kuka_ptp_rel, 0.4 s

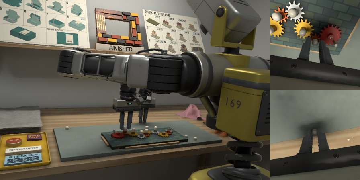R joints 80 1 -94 43 -94 80 -135, 562 -27 31, 0 0 -100, 3 100 0, 14. L joints 89 40 -102 108 85 -79 67, 410 142 66, 0 0 -100, 4 100 0, 21. Torso joints 391. Base. Camera -444 549 404, 87 -45 -18, -44 -89 9

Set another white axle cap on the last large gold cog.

R: PTP_REL {A1 1.51, A2 1.13, A3 0.44, A4 2.53, A5 0.47, A6 1.42, A7 1.23}
R: GRIP(0.1)
L: PTP_REL {A1 1.87, A2 0.50, A3 1.51, A4 0.78, A5 2.10, A6 -2.15, A7 -0.12}
